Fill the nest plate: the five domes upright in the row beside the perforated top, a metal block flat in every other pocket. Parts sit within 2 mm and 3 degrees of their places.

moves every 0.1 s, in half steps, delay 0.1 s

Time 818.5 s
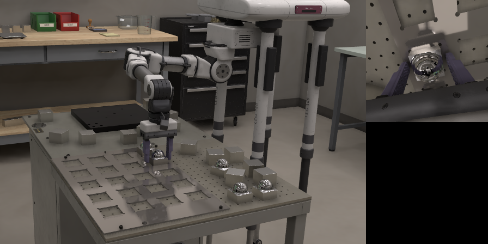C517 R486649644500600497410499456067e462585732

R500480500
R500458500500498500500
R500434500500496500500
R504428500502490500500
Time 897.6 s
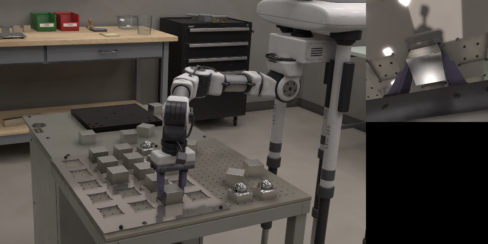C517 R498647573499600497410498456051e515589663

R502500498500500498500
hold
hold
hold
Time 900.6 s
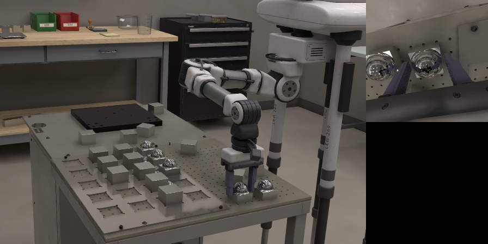C517 R547649582500600499411500454062e514583667

R500508500
hold
hold
R500500500
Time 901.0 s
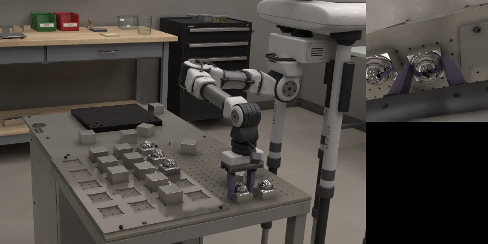C517 R547650582500600499411500454050e514584667

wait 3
R498480500
R494458501500500502500
R480434502500500504500
R462424502501500506500
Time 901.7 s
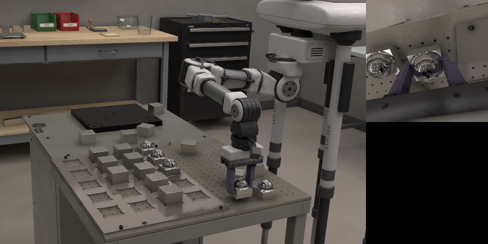C517 R545643583499600499411499454050e514580668

R431434503503502506500
R409458502503502508500
R395492503503502508500
R399518505503502508500
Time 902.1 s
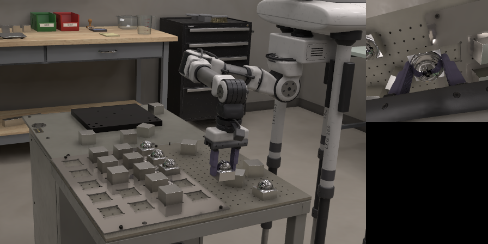C517 R528633583494600501411495455050e514575671

R425542504501502508500
R456550501501500508500
R480542500
R494528499
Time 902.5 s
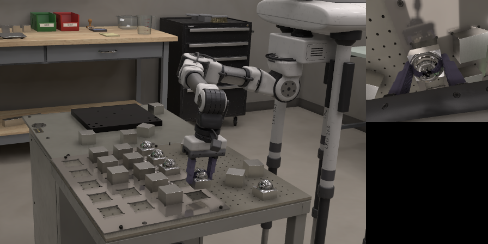C517 R517642583489599502411491456050e513579671

R500514500
hold
hold
R500506500
R500514500
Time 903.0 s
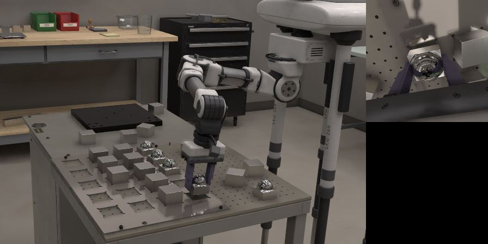C517 R516645583489599502411491456050e513580671

R500516500
R502512500500500498500
R506508499
R508504497498500496500
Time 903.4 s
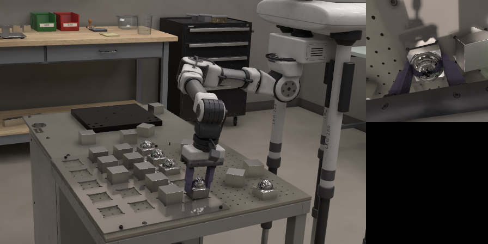C517 R517648583490599502411492456050e512582671

R506504499495500487500
R500508500492500481516
R500506500494500483500
hold
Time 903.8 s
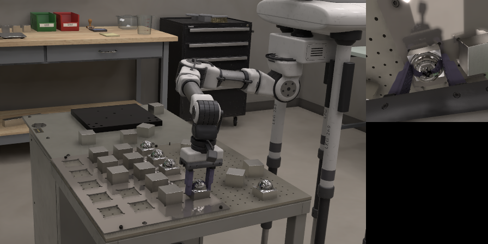C517 R517649583498600499410498456051e511585674

hold
hold
hold
R500478500
R500454500
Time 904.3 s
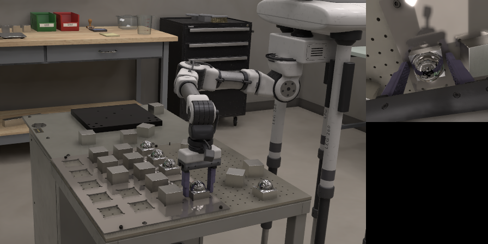C517 R517649583500600499410499456066e511585674

R504426500
R514416503
R552430506
R589460510
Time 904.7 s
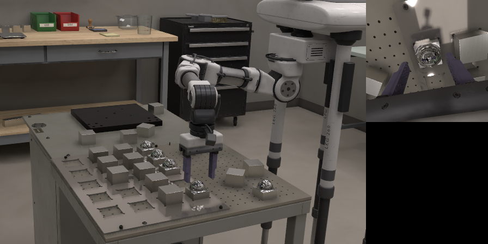C517 R519634583500600498410499456066e512577674

R613484512
R617496515e507490487
R619504513500498500500e511496477
R615508512
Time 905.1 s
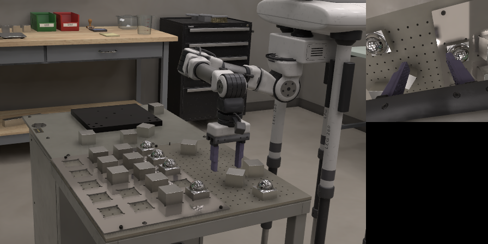C517 R542631586500600499410499456066e514574672

R603514511500500500500
R585520511
R556528506
R530528503
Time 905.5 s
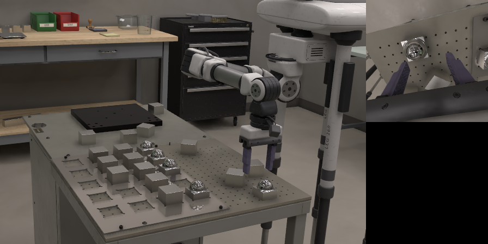C517 R562634589499600499410499455066e516574666

R512518501
hold
hold
R500500500
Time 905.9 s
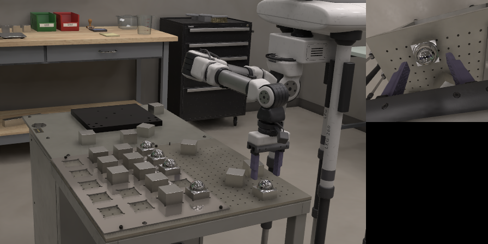C517 R565638589500600499410499456066e517575666

R500502500
R502514498500498500500
R504530498
R504546498500498500500
R504550500
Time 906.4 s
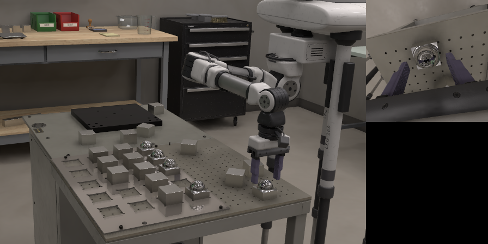C517 R565644589500600499411499454066e516578665

R502542500
R500528500500500500475
R500514500
R500508500
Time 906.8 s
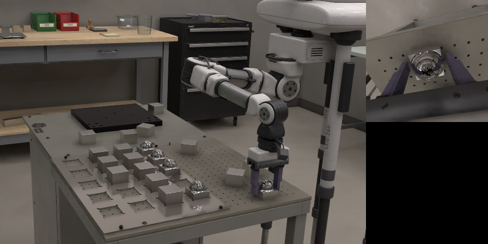C517 R565650589500600499411499454066e516581664

hold
hold
hold
hold
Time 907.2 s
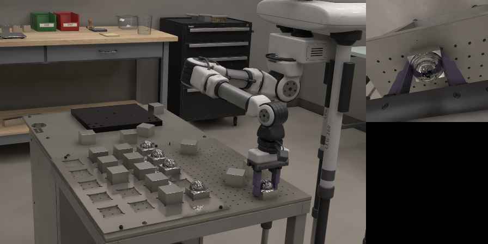C517 R565650589499600499411499454051e516581664

hold
R496478502
R490456503
R469436509500500502500
R444432514500500504500
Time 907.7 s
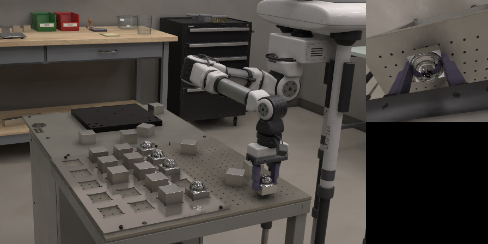C517 R563643589499600499411499454051e516577666

R417440521502500504500
R401456526502502504500
R390474530503502506500
R386486530
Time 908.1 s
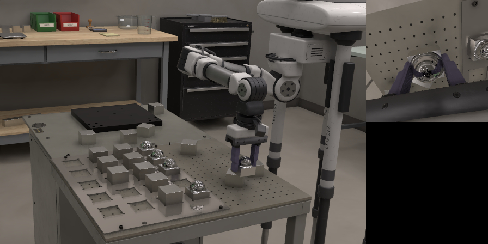C517 R544633594496600500411496455051e512573678

R384496530501500506500
R386504530501502506500
R388514530503502506500
R394526529
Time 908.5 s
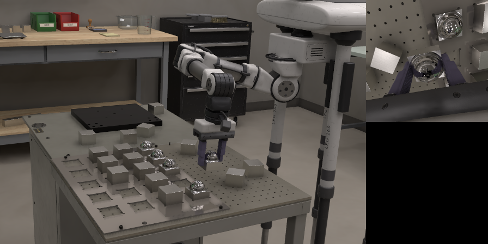C517 R517635601492600501411493455051e509574689

R415538523502500504500
R442544514
R471538507500500504500
R490526503
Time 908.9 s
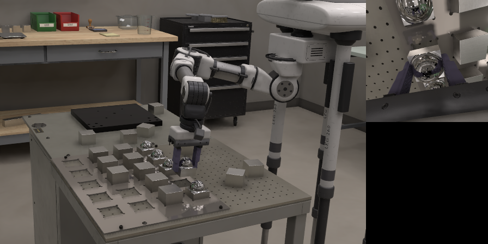C517 R506642604490599502411492456051e507578693

R500512500
R500504500
hold
hold
